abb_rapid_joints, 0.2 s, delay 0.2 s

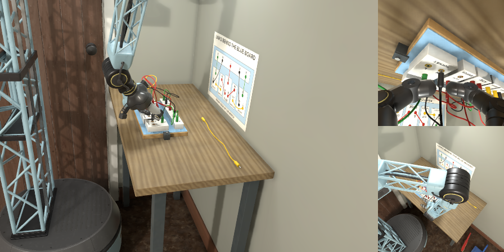R joints 55 84 2 117 -67 -41 -124, 430 -184 75, 50 40 -77, -63 77 -1, 14, tips 0 -20 158, 30 123 158, 0 18 160, -30 122 159. Torso joints 904. Camera 265 -1342 616, 24 86 -44, 97 -23 8
MoveAbsJ [54.8,84.1,2.3,117.2,-67.4,-41.4,-123.9], vmax, fine, tool0;
g_MoveTo 14.0;
Set_thumb [0.0,-19.6,157.5];
Set_index [30.3,123.2,158.4];
Set_middle [0.0,17.7,159.7];
Set_ring [-30.3,122.4,159.1];
Set_torso [903.7];

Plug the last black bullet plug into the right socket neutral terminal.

MoveAbsJ [49.0,79.1,4.2,121.5,-49.0,-31.1,-132.9], vmax, fine, tool0;
g_MoveTo 14.8;
Set_thumb [0.0,-19.7,157.6];
Set_index [30.3,125.0,156.3];
Set_middle [0.0,17.9,159.6];
Set_ring [-30.3,124.9,156.7];
